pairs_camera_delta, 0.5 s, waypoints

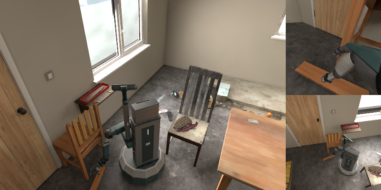R -542 891 2002, -10 99 5, -99 -11 13, 84, tips 15 -3 124, 21 96 126, 4 96 125. Base. Camera 2070, -1 -81 -58

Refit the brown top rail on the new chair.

position x=+1 y=+104 z=+76 rotation rx=+0.1 ry=+0.0 rz=+0.2 grip=+1 thumb thumb_x=+0 thumb_y=-1 thumb_z=+0 index index_x=+0 index_y=+1 index_z=+0
